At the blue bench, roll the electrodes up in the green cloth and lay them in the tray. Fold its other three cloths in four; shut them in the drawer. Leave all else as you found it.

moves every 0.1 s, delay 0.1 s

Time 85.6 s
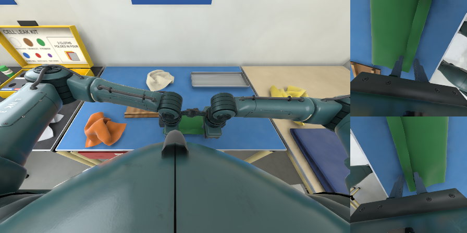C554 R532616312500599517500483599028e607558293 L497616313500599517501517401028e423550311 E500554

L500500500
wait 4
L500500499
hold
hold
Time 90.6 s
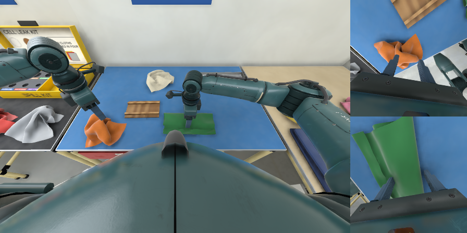C554 R514618331500600500500500600078e586559306 L428589317500600499571500429051e371537268 E500554

hold
R500500501500500500492
hold
hold
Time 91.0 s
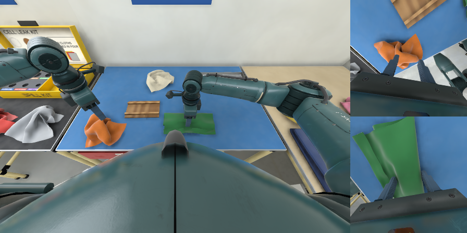C554 R514618331500600500500500600062e586559306 L428589317500600499571500429051e371537268 E500554

R500500500500500500490
R500500500500500500490
hold
hold
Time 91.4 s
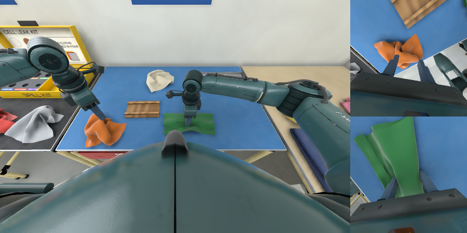C554 R514618331500600500500500600057e586559306 L428589317500600499571500429051e371537268 E500554

R500501500500500500490
hold
R500500500500500500490
hold
hold
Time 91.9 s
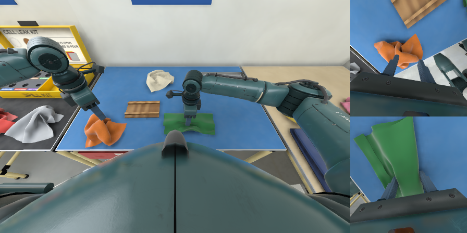C554 R514618331500600499500501600056e586559306 L428589317500600499571500429051e371537268 E500554

hold
hold
hold
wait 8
R500495500
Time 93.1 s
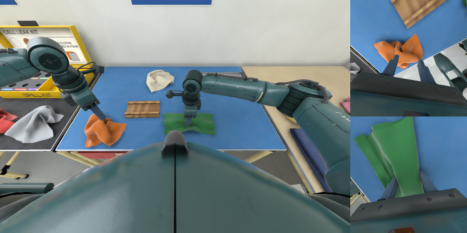C554 R514618331500600499500501600056e586559306 L428589317500600499571500429051e371537268 E500554

R500490500
R500487500
R500490500500500500490
R500492501500500500490
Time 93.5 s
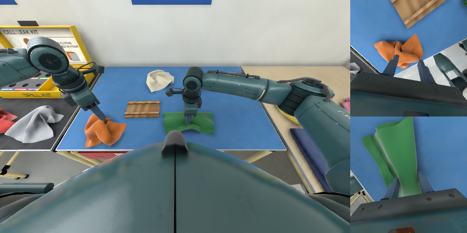C554 R514615331500600500500500600046e586558307 L428589317500600499571500429051e372537268 E500554

R500497500500500500490
hold
R500500500500500500460
R500500500500500500464
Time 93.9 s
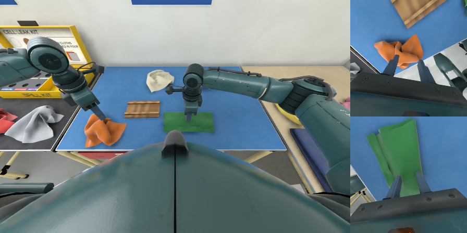C554 R514613331500600500500500600036e586557307 L428589317500600499571500429051e371537268 E500554

hold
hold
hold
R499494498500500500526
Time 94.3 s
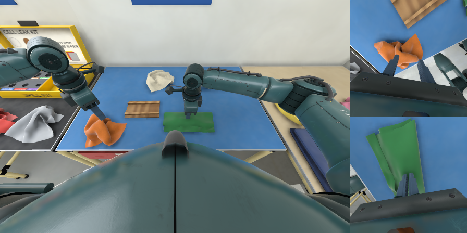C554 R514613331500600500500500600000e586557307 L428589317500600499571500429051e371537268 E500554

R498489495500500500540
R498486494500500500540
R498486494500500500540
R498486494500500500540
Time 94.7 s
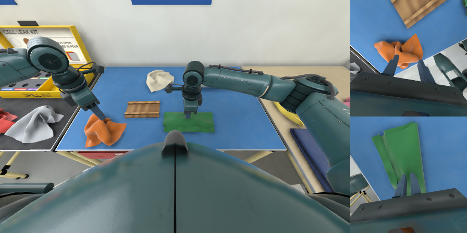C554 R514609329500600500500500600016e586555307 L428589317500600499571500429051e372537268 E500554

R498487495500500500540
R499492497500500500540
R499498499500500500537
hold
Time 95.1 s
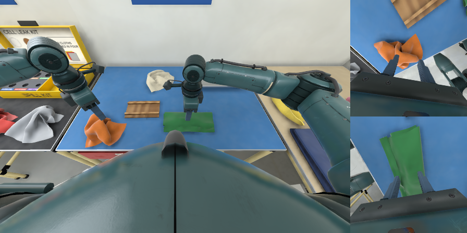C554 R513604327500600500500500600052e586553308 L428589317500600499571500429051e372537268 E500554

R500500500
hold
hold
B501497500
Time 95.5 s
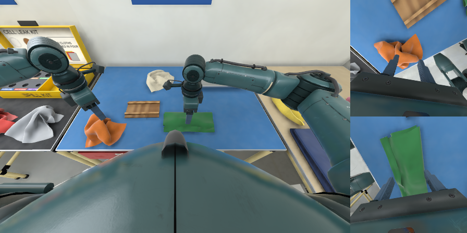C554 R513604327500600500500500600080e586553308 L428589317500600499571500429051e371537268 E500554

B503491500
B506484500
B509477500
B510472500
